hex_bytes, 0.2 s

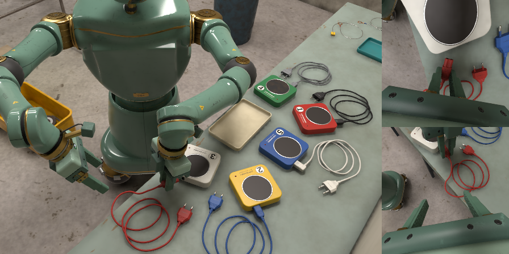R -201 702 485, 51 86 6, 36 -14 -92, 80. L -42 762 506, -11 99 -8, 53 -1 -85, 18. Camera 798, 2 74 68, 100 -3 0

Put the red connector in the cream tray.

8008008008008008004648C07BD6857F280077EFFF
